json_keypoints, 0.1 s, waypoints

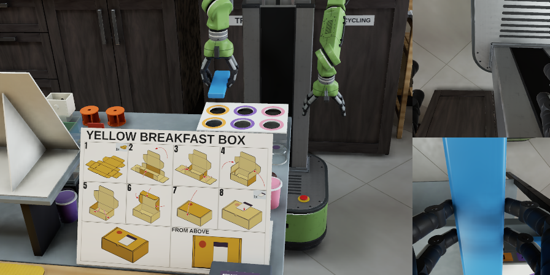R 363 -164 871, 1 0 -100, -1 100 0, 45, tips 19 -33 146, 18 29 147, -18 30 147, -18 -32 147. L 77 189 630, -25 0 -97, 0 -100 0, 126, tips 18 74 147, 18 -74 147, -18 -74 147, -18 74 147. Base. Camera 1994 108 1604, -85 -17 -50, -17 98 -5
{"right": {"points": [361.8, -164.0, 991.5, 363.2, -197.1, 871.6, 362.8, -131.7, 871.4], "thumb": [18.5, -32.7, 146.4], "index": [18.4, 28.7, 146.7], "middle": [-18.4, 29.6, 146.5], "ring": [-18.4, -31.7, 146.6]}, "left": {"points": [106.8, 189.3, 746.3, 76.9, 116.2, 630.1, 76.4, 262.3, 630.2], "thumb": [18.4, 74.0, 146.6], "index": [18.4, -74.1, 146.5], "middle": [-18.4, -74.1, 146.5], "ring": [-18.4, 74.1, 146.5]}, "base": [0.0, 0.0, 0.000]}

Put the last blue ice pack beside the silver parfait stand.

{"right": {"points": [344.6, -154.2, 963.6, 344.0, -179.4, 843.6, 344.6, -128.8, 843.6], "thumb": [18.5, -8.5, 138.1], "index": [18.4, -10.3, 129.7], "middle": [-18.4, -9.5, 129.8], "ring": [-18.4, 8.1, 130.7]}, "left": {"points": [107.2, 189.4, 746.9, 77.3, 116.4, 630.7, 76.8, 262.5, 630.8]}, "base": [0.2, 0.3, 0.000]}
